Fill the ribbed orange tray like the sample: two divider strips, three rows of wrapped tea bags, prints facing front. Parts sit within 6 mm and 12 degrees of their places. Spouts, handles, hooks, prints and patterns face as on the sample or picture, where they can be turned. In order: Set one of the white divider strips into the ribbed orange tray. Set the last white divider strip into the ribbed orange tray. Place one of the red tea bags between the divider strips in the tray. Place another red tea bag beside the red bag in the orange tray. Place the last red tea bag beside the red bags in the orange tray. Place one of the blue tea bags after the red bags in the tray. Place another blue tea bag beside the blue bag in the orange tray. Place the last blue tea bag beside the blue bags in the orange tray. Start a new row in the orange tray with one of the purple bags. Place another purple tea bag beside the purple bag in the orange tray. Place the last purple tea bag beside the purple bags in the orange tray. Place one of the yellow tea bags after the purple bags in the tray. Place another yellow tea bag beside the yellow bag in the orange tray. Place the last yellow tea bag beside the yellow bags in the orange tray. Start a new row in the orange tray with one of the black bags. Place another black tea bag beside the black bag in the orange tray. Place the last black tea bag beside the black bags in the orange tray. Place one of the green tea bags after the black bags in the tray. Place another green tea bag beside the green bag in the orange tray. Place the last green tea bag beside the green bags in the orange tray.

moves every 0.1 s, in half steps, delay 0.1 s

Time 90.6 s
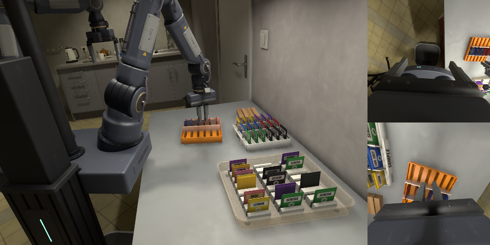C524 R516601466500600500407500463017e484476438 L410533511500600500599500486110e346470465

R566500433500460500500
R566500433499458499500
R567500431499458499500
R567500431500460500500
R566500433501460499500
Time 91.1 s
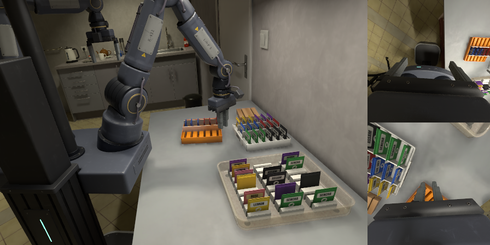C524 R534601448499600500427500432017e491479435 L410533511500600500599500486110e346470465

R566500433501460499500
R567500431499460499500
R567500431499458499500
R564500434500460500500
R567500431500460500500
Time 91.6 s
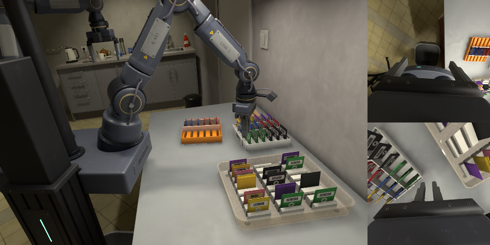C524 R552602430500600500457500410017e500485432 L410533511500600500599500486110e346470465

R567500431500458500500
R566500433501460499500
R566500433500460497500
R566500433500460497500
R559500440500464500500
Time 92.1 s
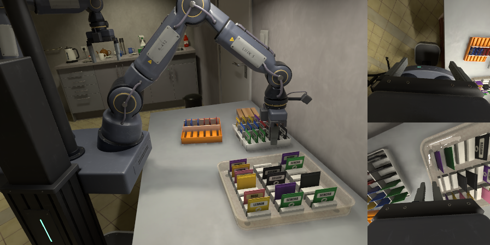C524 R570602412500600500493500400017e511494425 L410533511500600500599500486110e346470465

R548498449500470500500
R530498468499480499500
R511498485
hold
hold
